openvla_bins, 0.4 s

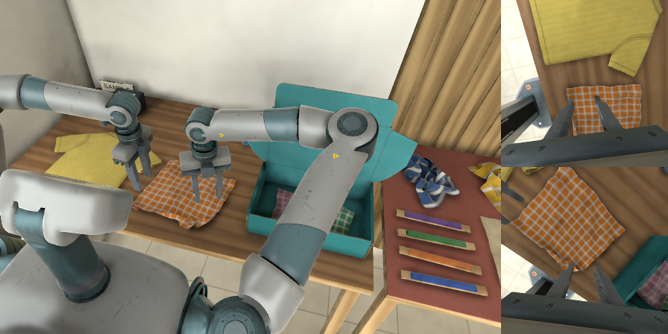R -123 84 971, -4 71 70, 97 -15 20, 50. L -330 39 1019, -4 71 70, 30 -66 69, 50. Base. Camera 840, 3 -71 -70

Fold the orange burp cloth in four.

135 125 134 130 89 90 100 132 123 134 128 130 130 100 128 128 128
